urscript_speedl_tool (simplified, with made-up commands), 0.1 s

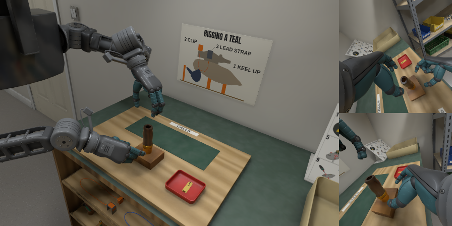R -84 505 596, 48 59 65, 81 0 -59, 36, tips 15 11 124, 15 82 125, 6 43 73, -10 40 65. L -53 380 657, -3 100 -1, -81 -2 59, 62, tips 15 -8 124, 24 -85 126, 7 -85 126, -10 -40 65. Camera 614, 3 51 86, 100 -7 0

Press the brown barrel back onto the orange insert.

right: speedl(in_tool([0.007, 0.001, -0.073, 0.00, 0.00, 0.00]), a=5)
right: rq_move(159)
right: set_thumb([0.000, 0.000, 0.000])
right: set_index([0.000, 0.000, 0.000])
right: set_middle([0.000, 0.000, 0.000])
right: set_ring([0.000, 0.000, 0.000])
left: speedl(in_tool([0.009, 0.045, -0.070, 0.00, 0.00, 0.00]), a=5)
left: rq_move(89)
left: set_thumb([0.000, 0.000, 0.000])
left: set_index([0.000, 0.000, 0.000])
left: set_middle([0.000, 0.000, 0.000])
left: set_ring([0.000, 0.000, 0.000])
